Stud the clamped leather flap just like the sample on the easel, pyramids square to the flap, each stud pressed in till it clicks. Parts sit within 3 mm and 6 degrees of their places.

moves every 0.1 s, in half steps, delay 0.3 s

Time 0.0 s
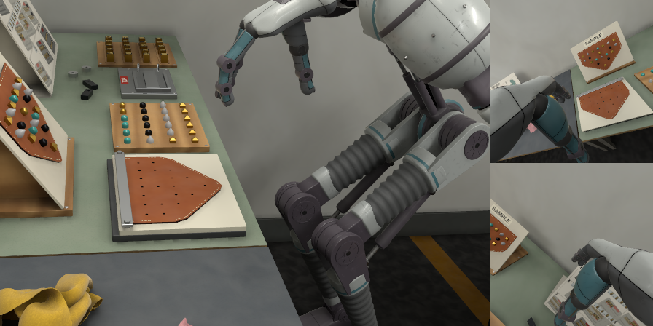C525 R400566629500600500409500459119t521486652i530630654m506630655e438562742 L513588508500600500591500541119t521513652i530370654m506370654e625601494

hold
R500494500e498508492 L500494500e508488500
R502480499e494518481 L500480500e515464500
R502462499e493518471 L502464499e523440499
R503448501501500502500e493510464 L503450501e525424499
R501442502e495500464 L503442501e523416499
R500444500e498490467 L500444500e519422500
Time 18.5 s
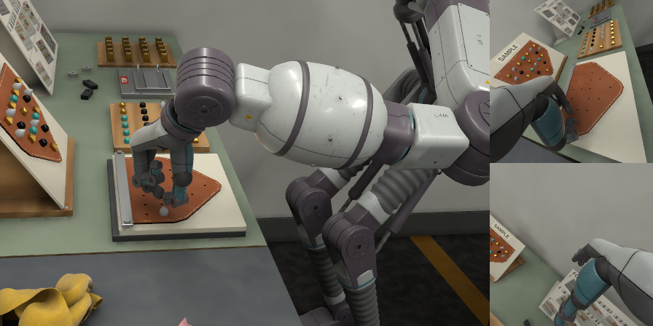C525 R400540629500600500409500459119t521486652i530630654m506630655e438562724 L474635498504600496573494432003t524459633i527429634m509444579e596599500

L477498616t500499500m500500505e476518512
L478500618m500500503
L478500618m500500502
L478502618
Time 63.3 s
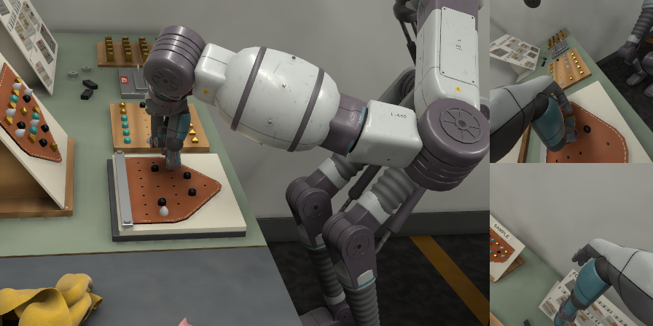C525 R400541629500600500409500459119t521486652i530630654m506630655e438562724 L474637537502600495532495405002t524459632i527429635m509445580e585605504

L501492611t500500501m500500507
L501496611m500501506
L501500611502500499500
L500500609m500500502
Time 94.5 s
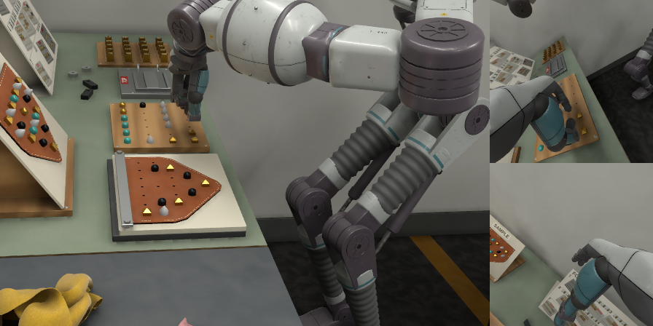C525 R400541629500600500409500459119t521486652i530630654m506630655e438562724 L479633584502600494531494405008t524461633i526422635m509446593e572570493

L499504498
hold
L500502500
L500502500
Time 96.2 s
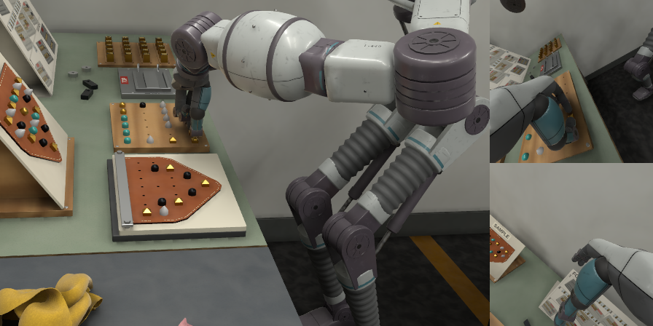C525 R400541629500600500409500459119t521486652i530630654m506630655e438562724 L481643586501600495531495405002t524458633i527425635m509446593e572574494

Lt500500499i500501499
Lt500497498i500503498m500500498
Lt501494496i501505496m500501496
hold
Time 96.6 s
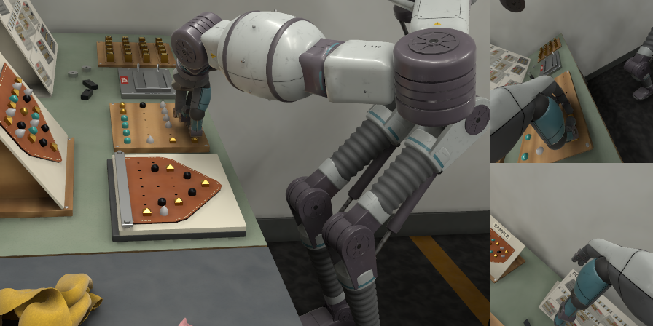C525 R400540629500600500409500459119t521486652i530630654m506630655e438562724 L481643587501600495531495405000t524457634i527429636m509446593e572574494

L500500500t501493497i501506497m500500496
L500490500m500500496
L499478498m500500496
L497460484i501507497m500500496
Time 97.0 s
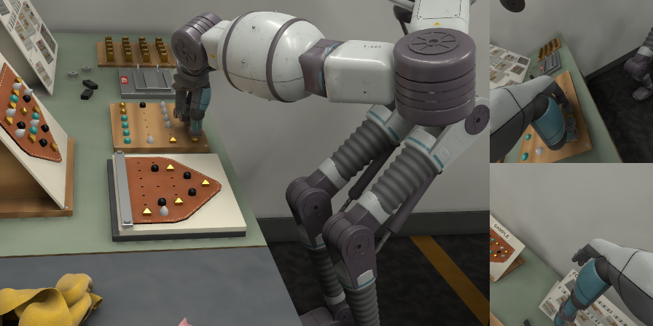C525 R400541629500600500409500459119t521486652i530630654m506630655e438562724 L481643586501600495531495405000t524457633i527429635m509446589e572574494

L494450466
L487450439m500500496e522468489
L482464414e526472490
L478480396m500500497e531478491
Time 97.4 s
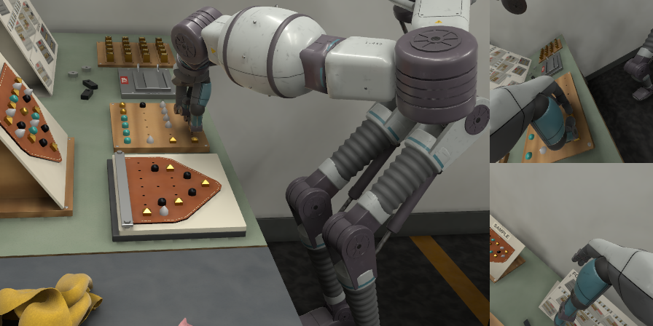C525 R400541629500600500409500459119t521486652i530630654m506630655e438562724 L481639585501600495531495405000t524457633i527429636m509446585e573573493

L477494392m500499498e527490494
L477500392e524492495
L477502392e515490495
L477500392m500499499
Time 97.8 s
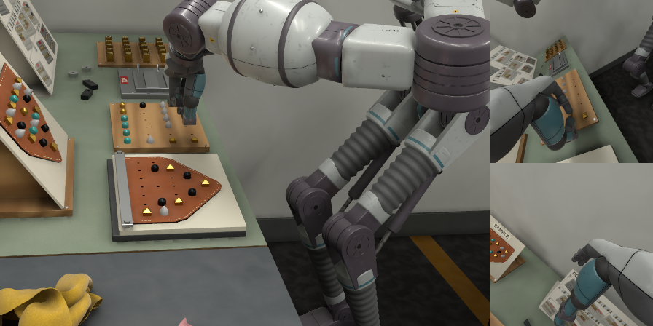C525 R400540629500600500409500459119t521486652i530630654m506630655e438562724 L477631570501600495531495405000t524457634i527429636m509446581e578568491

L479500391
L480500393
L480502393
L477502392e490496501
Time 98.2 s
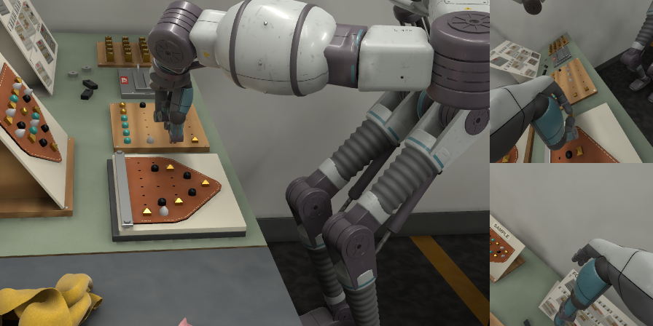C525 R400541629500600500409500459119t521486652i530630654m506630655e438562724 L474631551501600496531496405000t524457634i527429636m509445580e582566490

L476502396e486496502
L479506406e484498503
L485512423e482502503
L491516450
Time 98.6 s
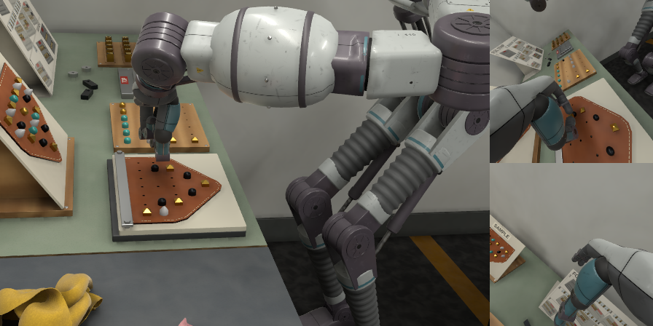C525 R400540629500600500409500459119t521486652i530630654m506630655e438562724 L469631527501600496531496405000t524457634i527429636m509444579e582566490

L495518476
L498516494
hold
L500504500
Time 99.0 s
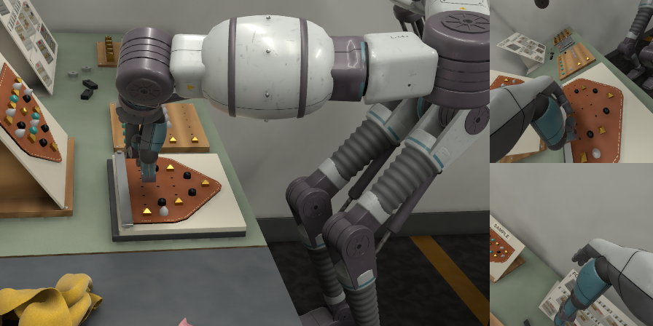C525 R400541629500600500409500459119t521486652i530630654m506630655e438562724 L466633511502600496531496405000t524457634i527429636m509444579e579566491

hold
L500502500
hold
hold
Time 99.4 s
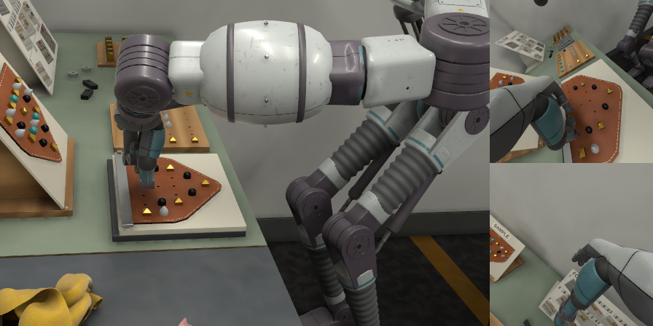C525 R400541629500600500409500459119t521486652i530630654m506630655e438562724 L465635510502600495531495405000t524457634i527429636m509444579e578567491

L500508500
L500516500
L500518500
L500512500
L500508500
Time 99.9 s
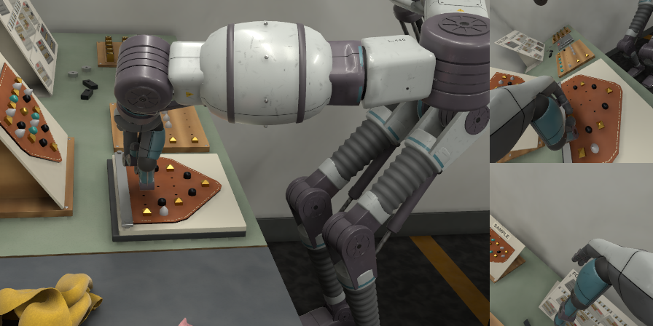C525 R400541629500600500409500459119t521486652i530630654m506630655e438562724 L465636510502600495531495405000t524457634i527429636m509444579e578567491

L500508500
hold
hold
hold
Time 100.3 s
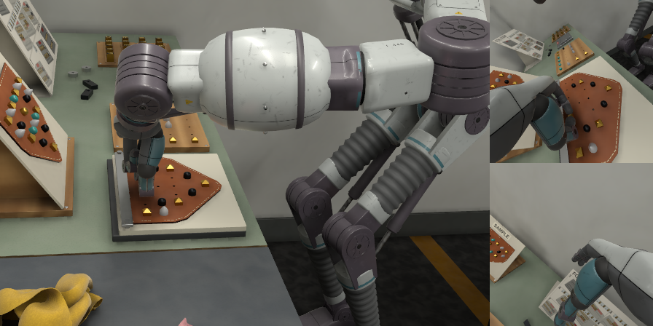C525 R400541629500600500409500459119t521486652i530630654m506630655e438562724 L465639510502600495531495405000t524457634i527429636m509444579e578568491

L500506500
L500514500
L500520500
L500522500
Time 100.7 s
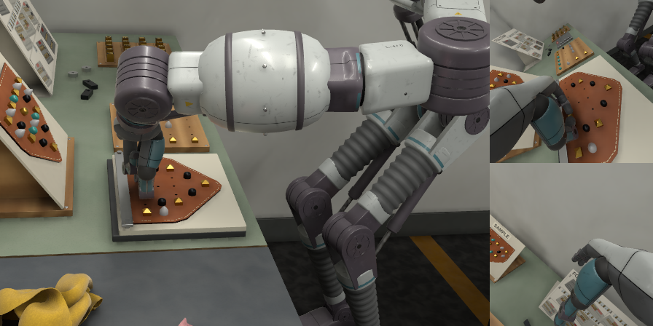C525 R400541629500600500409500459119t521486652i530630654m506630655e438562724 L465639510502600495531495405000t524457634i527429636m509444579e578569491

L500522500
hold
hold
L500508500t500496499i500503499
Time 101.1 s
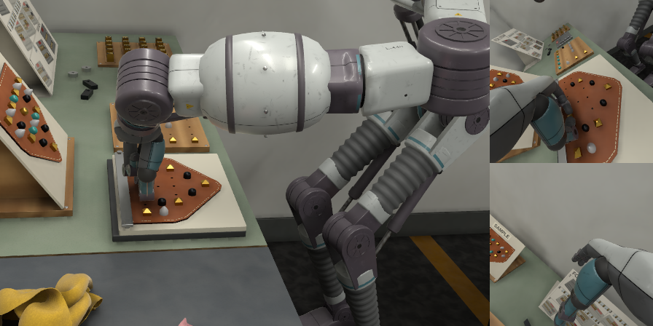C525 R400540629500600500409500459119t521486652i530630654m506630655e438562724 L465640510501600495531495405000t524458633i527430635m509444579e578569492

L500496500t500500501i500501500
L500486500t500501500i500499500
L501476504e505484496
L507462521t500502500i500498500
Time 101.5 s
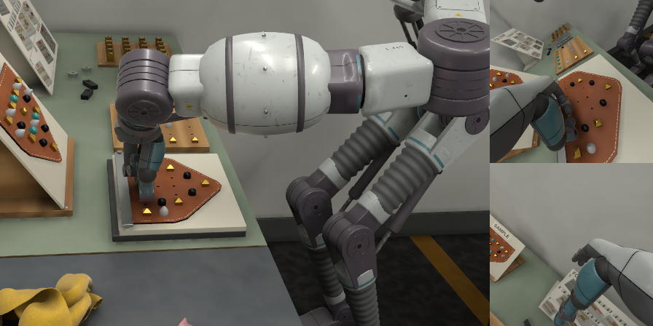C525 R400541629500600500409500459119t521486652i530630654m506630655e438562724 L465640510501600495531495405000t524458633i527430635m509444579e578570492

L512458545t500504500i499494500m500501505
L517466574i499493500m500500507
L523480593t500502500m500500507
L526492605m500500508e518494497
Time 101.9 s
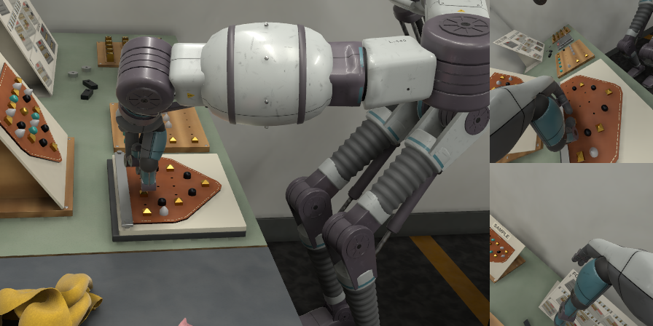C525 R400541629500600500409500459119t521486652i530630654m506630655e438562724 L466635513502600495531495405003t524459633i527428635m509444579e579567491

L527496609m500500506e516496497
L527498609502500499500m500501506e510500499
L527502609e502502499
L527500607
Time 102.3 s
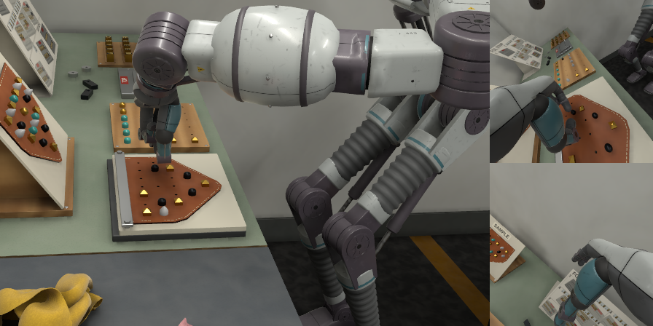C525 R400541629500600500409500459119t521486652i530630654m506630655e438562724 L471631531502600494531494405008t524462633i526422635m509445589e583566490

L527502609
L527500609
L527504607
L522512592e479512507
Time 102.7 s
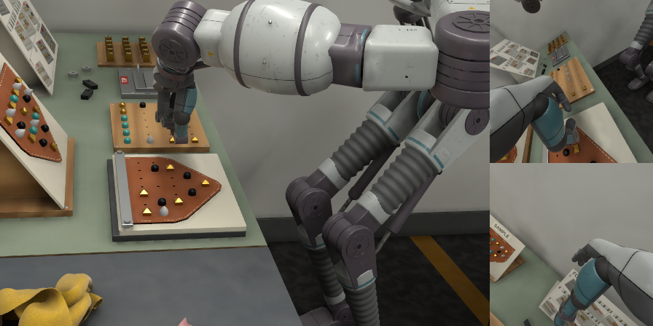C525 R400541629500600500409500459119t521486652i530630654m506630655e438562724 L476631553502600494531494405008t524462633i526422635m509446593e583566490

L519524574e481510506
L512528545
L506526519
L501518502
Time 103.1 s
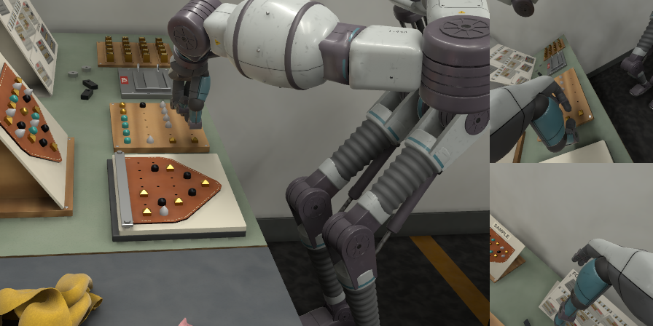C525 R400540629500600500409500459119t521486652i530630654m506630655e438562724 L480632571502600494531494405008t524462633i526422635m509446593e580568491

hold
L500504500
L500502500
hold
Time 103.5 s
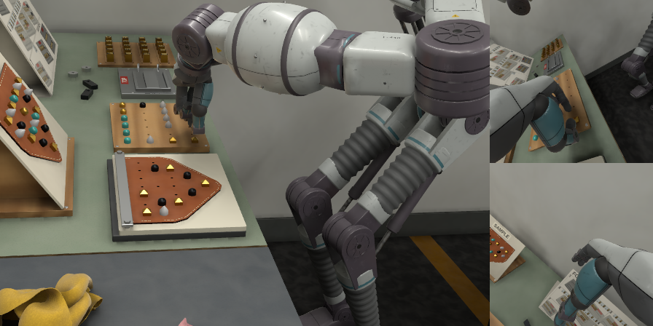C525 R400541629500600500409500459119t521486652i530630654m506630655e438562724 L482637577502600495531495405008t524462633i526422635m509446593e578570492

hold
hold
L504510501
L506520500
L506526500
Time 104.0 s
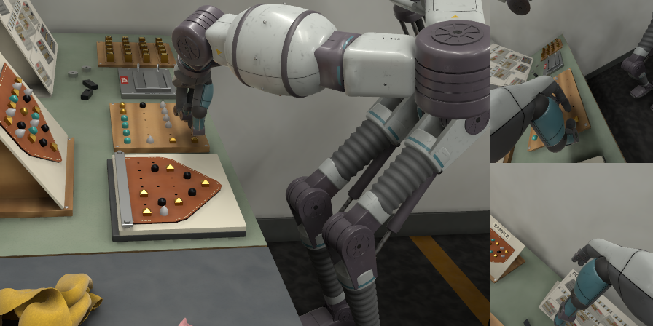C525 R400541629500600500409500459119t521486652i530630654m506630655e438562724 L482638577502600495531495405008t524462633i526422635m509446593e579570492

L502522499t500498500i500501500
L500516500t500495500i500505500
L498508501
L498504501t500496500i500505500
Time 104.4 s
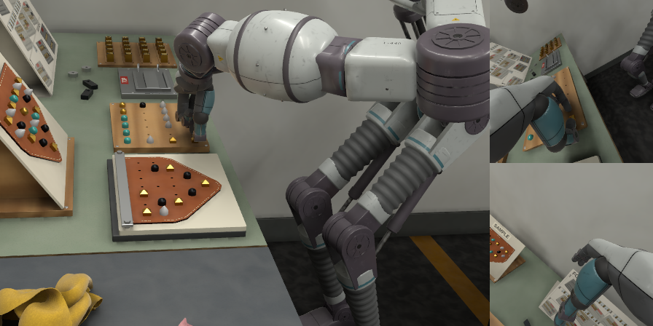C525 R400541629500600500409500459119t521486652i530630654m506630655e438562724 L483641577502600495531495405008t524462633i526422635m509446593e579571492

Li500505500
Lt500502500i500505500
Li500505500
Lt501500500i500501500
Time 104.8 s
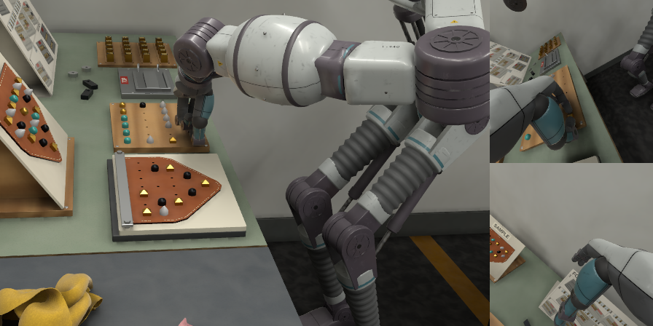C525 R400541629500600500409500459119t521486652i530630654m506630655e438562724 L483643577502600495531495405001t524457633i527427635m509446593e579572492

Lt501496499i501501499m500500498
Lt501494498i501502498m500501496
L500496500t500496498i500502498
L500486500t500496499i500504498m500500496
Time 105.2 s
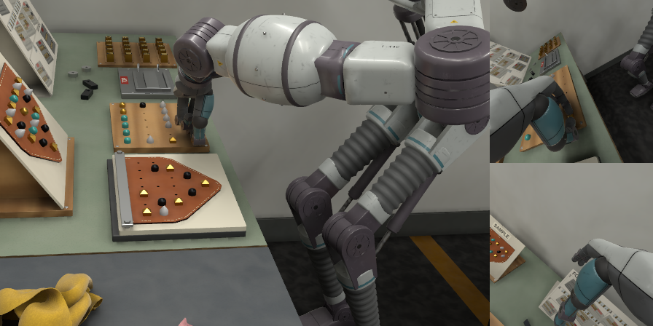C525 R400541629500600500409500459119t521486652i530630654m506630655e438562724 L483643577502600495531495405000t524459633i527431636m509446593e579572492

L498470492t500495499i500505498m500500496
L492454480t501495498m500500496
L483450457t501494498i501506497m500500496e505474494
L472456431t501493497i501507496m500500496e506474494
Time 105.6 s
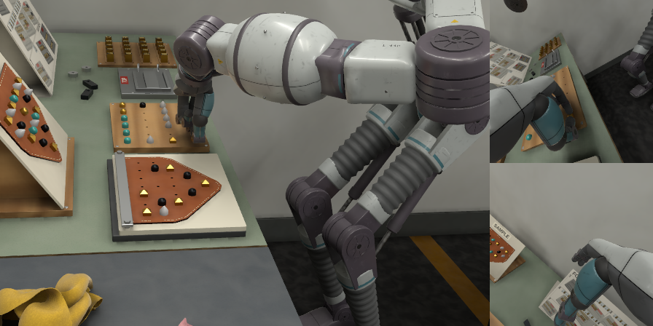C525 R400541629500600500409500459119t521486652i530630654m506630655e438562724 L483642577502600495531495405000t524457633i527429636m509447589e579572492

L463472409e507482496
L460488399m500499497e503488497
L458498398
L458500398
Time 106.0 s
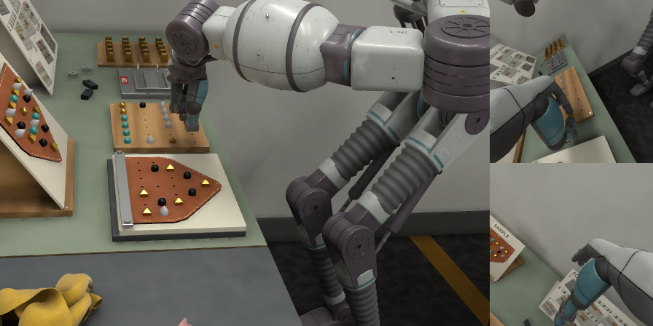C525 R400541629500600500409500459119t521486652i530630654m506630655e438562724 L479632567501600495531495405000t524457633i527430636m509446583e581568491

L459500400m500499498
L460500399
L463504407
L467508420e480500504
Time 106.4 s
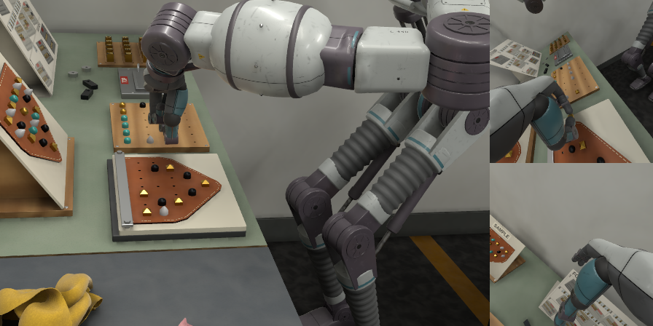C525 R400541629500600500409500459119t521486652i530630654m506630655e438562724 L470631546502600496531496405000t524457633i527430636m509445581e581566491

L476514443e480498504
L486518467
L494516487
L499512496
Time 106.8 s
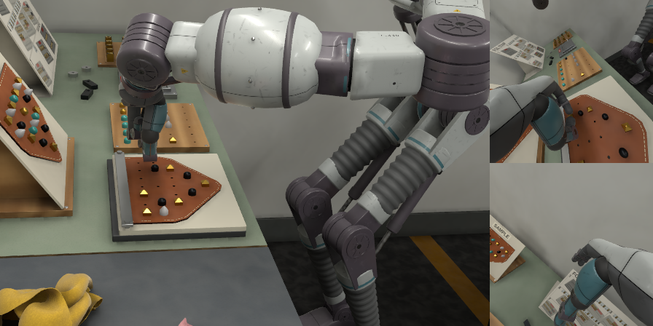C525 R400541629500600500409500459119t521486652i530630654m506630655e438562724 L463632529502600496531496405000t524457633i527430636m509445579e577567491

L500504500
L500504500
hold
hold
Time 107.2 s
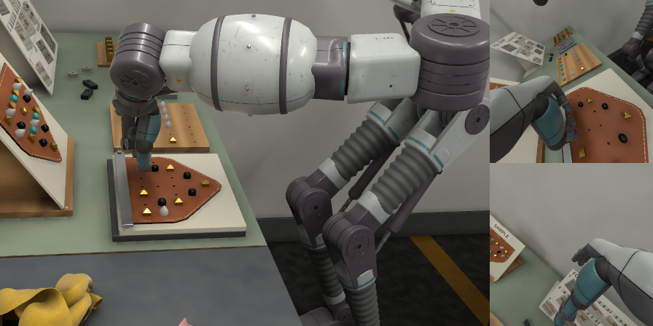C525 R400541629500600500409500459119t521486652i530630654m506630655e438562724 L462635525502600495531495405000t524457633i527430636m509445579e575568492

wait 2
L501506502
L501514502
L501516502
L498512501
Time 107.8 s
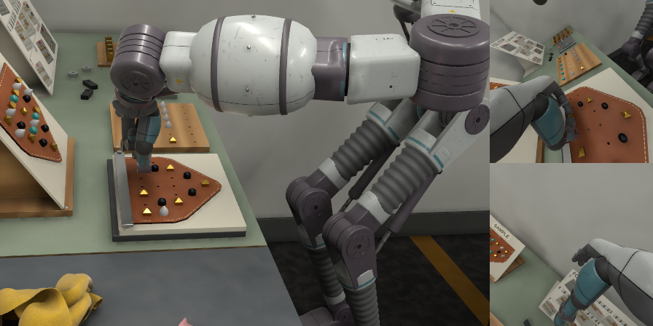C525 R400541629500600500409500459119t521486652i530630654m506630655e438562724 L462636525502600495531495405000t524457633i527430636m509445579e575568492

L498510501
L500508500
hold
hold
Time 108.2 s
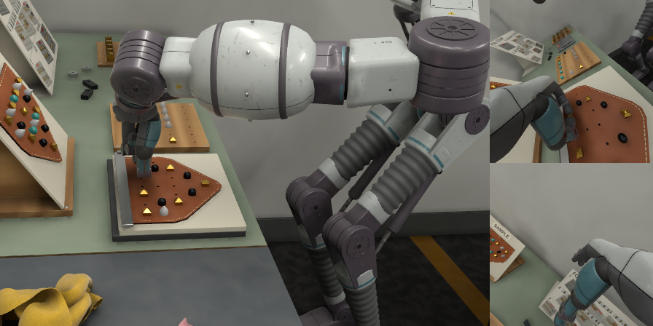C525 R400541629500600500409500459119t521486652i530630654m506630655e438562724 L462638526502600495531495405000t524457633i527430636m509445579e575569492

L500502500
hold
hold
L500506500
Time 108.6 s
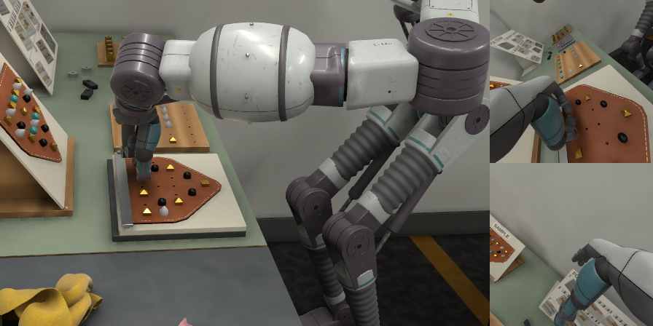C525 R400541629500600500409500459119t521486652i530630654m506630655e438562724 L462639526502600495531495405000t524457633i527430636m509445579e575569492

L500514500
L500520500
L500520500
L500520500
hold
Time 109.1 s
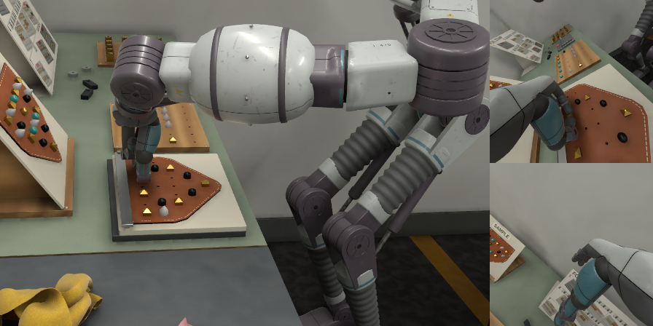C525 R400540629500600500409500459119t521486652i530630654m506630655e438562724 L462640526502600495531495405000t524457633i527430636m509445579e575570492

hold
L502506499t500496499i500503499
L502494499t500499500i500500501
L500484500t500501500i500499500
L501472504e499484496
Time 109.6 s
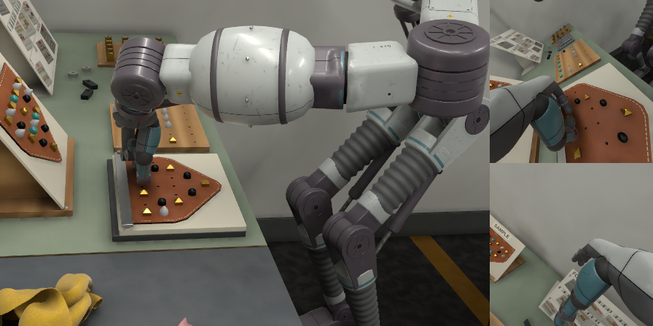C525 R400540629500600500409500459119t521486652i530630654m506630655e438562724 L462641526501600495531495405000t524458632i527430635m509445579e575570492

L506462525t500502500i500498500e503480495
L510458551t500505500i499493500m500501506e507484496
L513468584m500502509e501488497
L517482602t500502501m500501511
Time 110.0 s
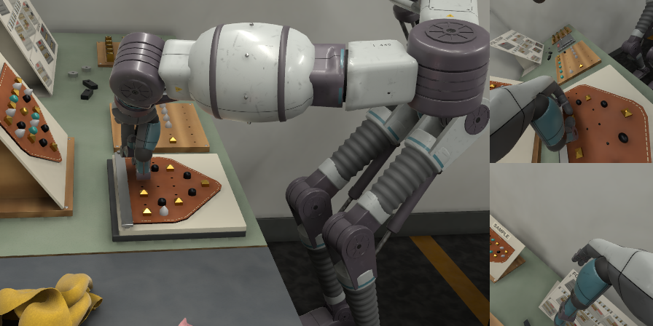C525 R399541629500600500409500459119t521486652i530630654m506630655e438562724 L462639526502600495531495405001t524458633i527430636m509445579e575569492

L522494612
L520496613i500499500m500499505
L521500615e485506505
L520504613e477506507
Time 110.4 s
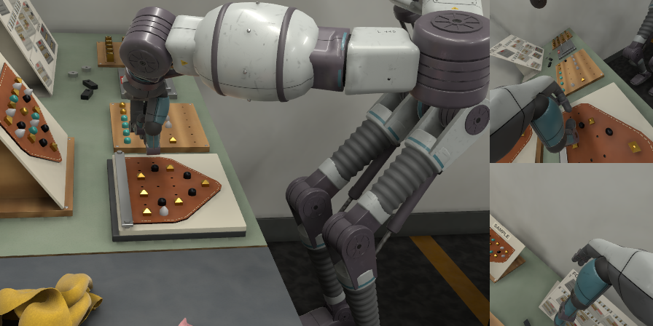C525 R400540629500600500409500459119t521486652i530630654m506630655e438562724 L464632538502600495531494405008t524463633i526423635m509446586e576567491

L518514599e477508507
L517524581
L509528550
L505526522
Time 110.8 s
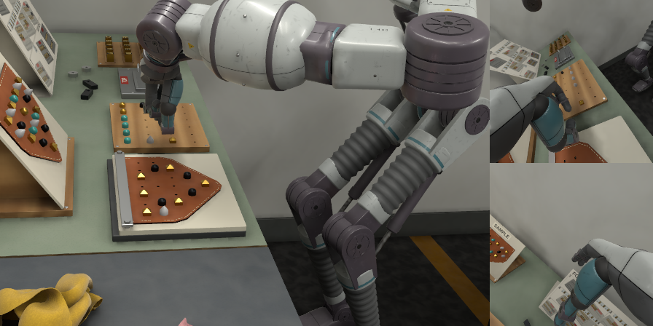C525 R400540629500600500409500459119t521486652i530630654m506630655e438562724 L469631563502600494531494405008t523462634i526422635m509446592e573568492

L501520504
L500512500
hold
L500502500
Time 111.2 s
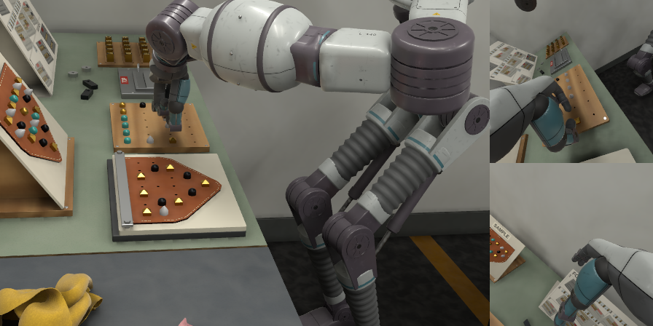C525 R400541629500600500409500459119t521486652i530630654m506630655e438562724 L471636575502600495531494405008t524462634i526422635m509445592e570570493

hold
hold
hold
L503510497
L505520496
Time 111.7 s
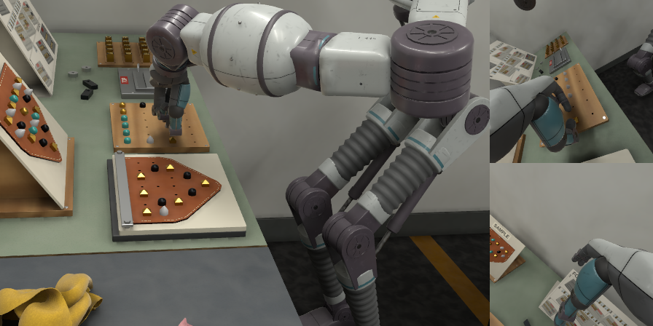C525 R400541629500600500409500459119t521486652i530630654m506630655e438562724 L471638575502600495531495405008t524462634i526422635m509445592e570571494

L505524496
L502520499t501498500i500502500
L500514500t501495500i501505500
L500508500
L500504500t500496500i501505500
